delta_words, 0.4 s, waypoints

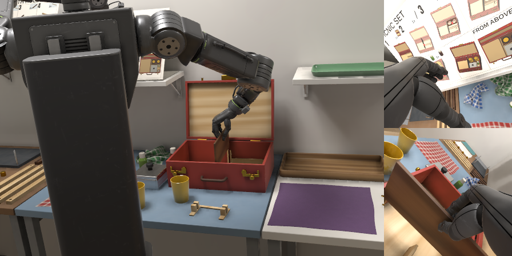R 66 512 1511, -7 100 2, -99 -7 14, 0, tips 13 31 104, 18 43 106, 3 42 105, -10 41 102, -23 39 92. L -315 141 1575, 0 100 0, 11 0 -99, 81, tips 13 10 103, 18 -89 104, 3 -90 105, -11 -90 102, -24 -88 86. Base. Camera 1468, -2 29 96, 100 8 0

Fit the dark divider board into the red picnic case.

R down 6 tipaway 0t500540472i495469480m502488493r500497498l501498499 L right 1 tipaway 0
